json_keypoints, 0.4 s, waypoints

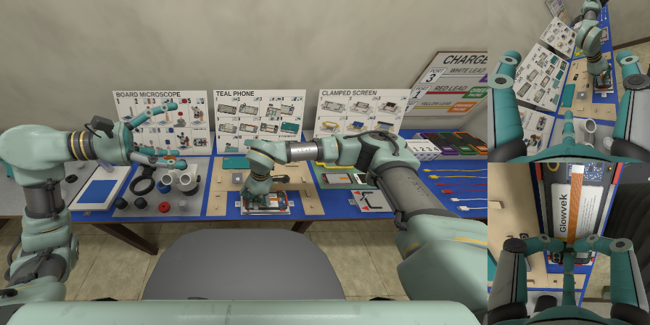R 412 -51 39, 0 0 -100, -89 45 0, 18, tips 0 -17 132, 14 8 133, -15 9 132. L 405 169 331, 36 -90 -26, -92 -38 3, 142, tips 0 82 147, 71 -41 147, -71 -41 147. Base. Head 0 49. Camera 104 1 599, 66 0 -75, 0 -100 0
{"right": {"points": [411.8, -50.6, 159.5, 429.1, -59.5, 39.5, 395.0, -42.4, 39.4], "thumb": [0.0, -17.4, 132.1], "index": [14.4, 8.4, 132.5], "middle": [-14.7, 8.6, 132.4]}, "left": {"points": [361.3, 276.7, 361.7, 329.6, 138.3, 333.3, 479.5, 199.8, 328.8], "thumb": [0.0, 82.0, 146.6], "index": [71.1, -41.0, 146.5], "middle": [-71.1, -41.1, 146.5]}, "base": [0.0, 0.0, 0.000], "head": [-0.002, 0.850]}

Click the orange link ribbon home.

{"right": {"points": [411.8, -50.6, 171.5, 429.1, -59.5, 51.5, 395.0, -42.4, 51.4], "thumb": [0.0, -17.1, 132.2], "index": [14.3, 9.0, 132.5], "middle": [-14.4, 8.7, 132.1]}, "left": {"points": [361.1, 276.9, 362.3, 329.4, 138.6, 333.7, 479.3, 200.0, 329.5]}, "base": [0.4, -0.3, 0.000], "head": [-0.004, 0.848]}
